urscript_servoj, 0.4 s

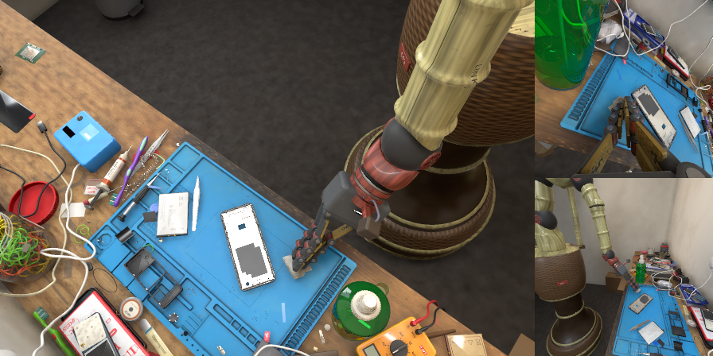R joints -47 14 72 83 -159 36 -51, 476 395 792, 63 36 -69, 78 -36 52, 2. Torso joints 266. Camera 487 560 1475, 5 -44 -90, -99 10 -10
servoj([-0.8251, 0.2506, 1.2645, 1.4413, -2.7670, 0.6348, -0.8919])
rq_move(252)
set_torso([0.266])

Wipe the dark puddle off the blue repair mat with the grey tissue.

servoj([-0.8129, 0.2573, 1.2623, 1.4328, -2.7782, 0.6297, -0.8913])
rq_move(245)
